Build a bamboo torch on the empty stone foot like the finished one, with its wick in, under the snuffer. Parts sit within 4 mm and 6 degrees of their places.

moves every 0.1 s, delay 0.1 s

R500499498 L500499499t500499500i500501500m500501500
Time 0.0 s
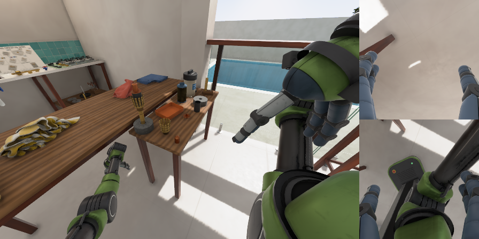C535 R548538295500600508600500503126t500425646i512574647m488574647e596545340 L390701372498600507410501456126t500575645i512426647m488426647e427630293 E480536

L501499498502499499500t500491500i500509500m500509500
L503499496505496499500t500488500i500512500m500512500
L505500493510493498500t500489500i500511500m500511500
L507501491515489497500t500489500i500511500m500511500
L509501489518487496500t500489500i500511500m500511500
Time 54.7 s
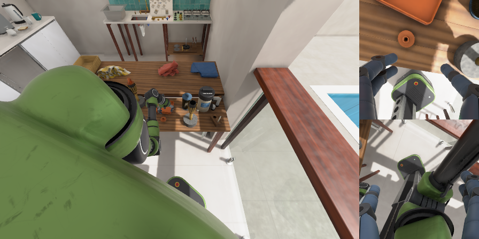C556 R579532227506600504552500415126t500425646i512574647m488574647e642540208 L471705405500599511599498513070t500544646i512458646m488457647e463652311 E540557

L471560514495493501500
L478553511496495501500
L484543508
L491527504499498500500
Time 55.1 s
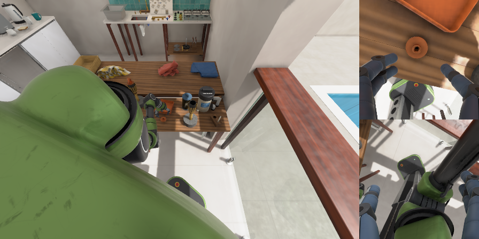C556 R579532227506600504552500415126t500425646i512574647m488574647e642540208 L463723409499600505598500519070t500544646i512458646m488457647e460648320 E540557

hold
hold
hold
hold
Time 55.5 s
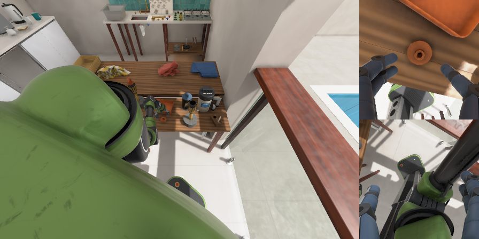C556 R579532227506600504552500415126t500425646i512574647m488574647e642540208 L462726410499600505598500520070t500544646i512458646m488457647e459647321 E540557

hold
hold
hold
L500500500
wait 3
L500503500t500496500i500504500m500504500
L500506500t500488500i500512500m500512500
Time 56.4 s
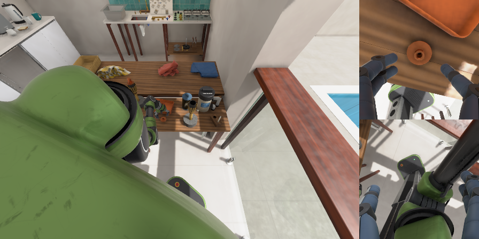C556 R579532227506600504552500415126t500425646i512574647m488574647e642540208 L462727410499600505598500520070t500544646i512458646m488457647e459647322 E540557

L500510500i500512500m500512500
L500513500t500488500i500512500m500512500
L500515500t500497499i500502500m500502500
L500516501t500493498i500505499m500505499
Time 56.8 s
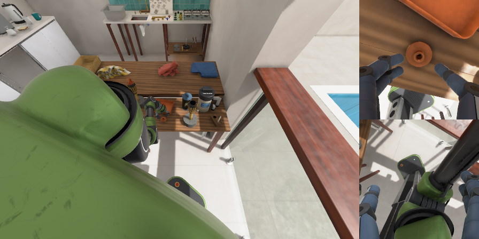C556 R579532227506600504552500415126t500425646i512574647m488574647e642540208 L462730410499600505598500520045t500532646i512470647m488469647e459646323 E540557

L500515501t500498500i500501500m500501500
L500514500t500494499i500505499m500505499
L500512500t500499501i500502501m500502501
L500509500t500497500i500502500m500503500
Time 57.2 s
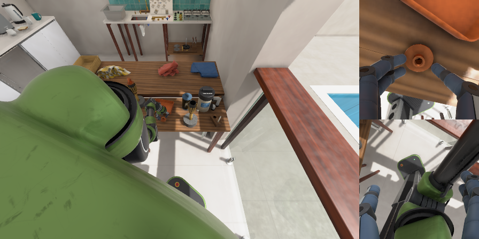C556 R579532227506600504552500415126t500425646i512574647m488574647e642540208 L462735410499600505598500520038t500527645i512473646m488472646e458645326 E540557

L499508500t500492498i500506499m500506499
L499507500t500501500i500501500m500501500
L499506500
L499505500
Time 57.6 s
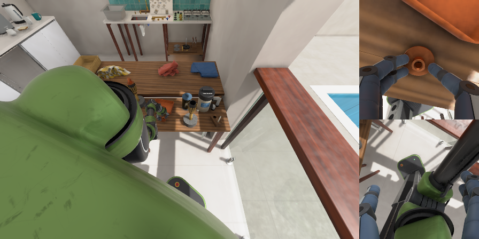C556 R579532227506600504552500415126t500425646i512574647m488574647e642540208 L462738411499600505598500520031t500524644i512476646m488476646e458644328 E540557

hold
L500502499
hold
hold
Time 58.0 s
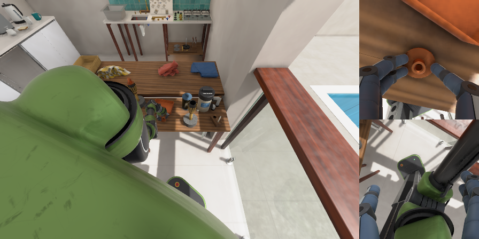C556 R579532227506600504552500415126t500425646i512574647m488574647e642540208 L462739411499600505598500520036t500527645i512475646m488474646e458643329 E540557

hold
Lt500496500i500504500m500504500
hold
Lt500496500i500505500m500505500
Lt500501500i500505500m500505500
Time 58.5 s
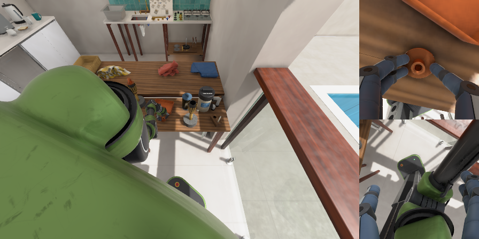C556 R579532227506600504552500415126t500425646i512574647m488574647e642540208 L462739411499600505598500520032t500526645i512478646m488476646e458643329 E540557

Li500505500
Li500505500m500504500
Li500505500m500504500
Li500505500m500504500
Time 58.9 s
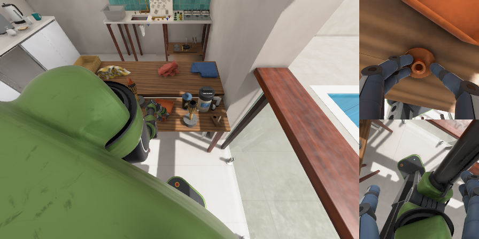C556 R579532227506600504552500415126t500425646i512574647m488574647e642540208 L462739411499600505598500520028t500527645i512483646m488480646e458643329 E540557

Li500505500m500504500
Li500505500m500504500
L500500499i500505500m500504501
Lt500498499i500501499m500500501
